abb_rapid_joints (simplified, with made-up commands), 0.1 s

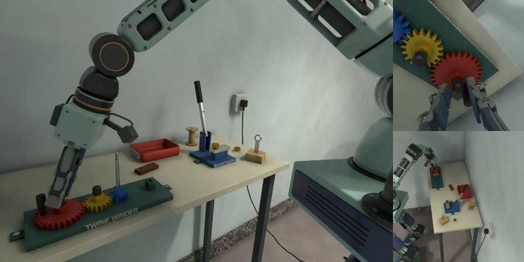R joints -50 44 35 97 -42 28 22, 180 611 70, 4 38 -92, -99 10 0, 28. Torso joints 318. Camera -257 454 316, 93 -23 -27, -23 -97 5
MoveAbsJ [-49.8,43.8,34.6,96.6,-42.3,28.1,22.4], v10, fine, tool0;
g_MoveTo 28.0;
Set_torso [318.3];

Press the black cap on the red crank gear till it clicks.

MoveAbsJ [-48.4,43.6,37.1,95.6,-43.0,30.3,22.5], v100, fine, tool0;
